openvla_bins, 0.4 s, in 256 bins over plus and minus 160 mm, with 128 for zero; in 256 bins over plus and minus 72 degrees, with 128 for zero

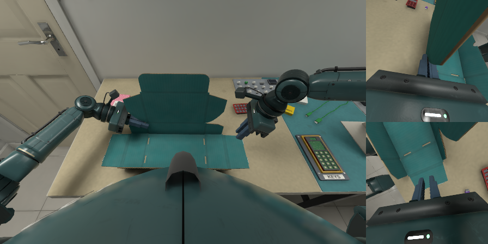R 191 38 512, -28 58 77, 19 -75 63, 13. L -145 10 595, 89 29 34, 0 75 -66, 2. Base. Head 0 52. Camera 535, 0 -62 -79

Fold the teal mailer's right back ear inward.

119 95 180 142 100 145 0 128 128 128 128 128 128 1 128 128 128 128 128
